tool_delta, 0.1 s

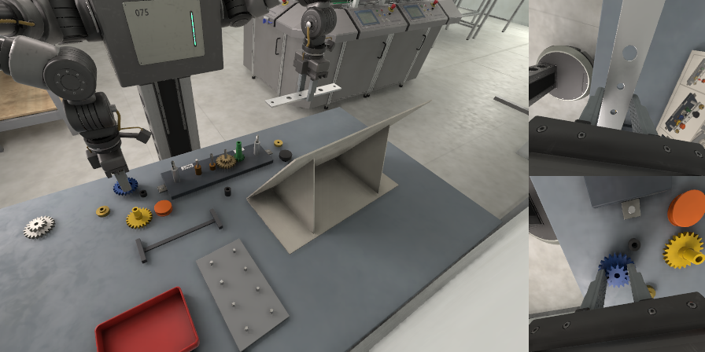R -334 514 462, 1 100 0, 53 0 -85, 33. L 159 404 779, 0 100 0, 52 0 -86, 39. Base. Camera 1401, 5 71 70, 100 -6 0

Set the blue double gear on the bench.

R483497514500500502490 L500500500500500500490 B500500500
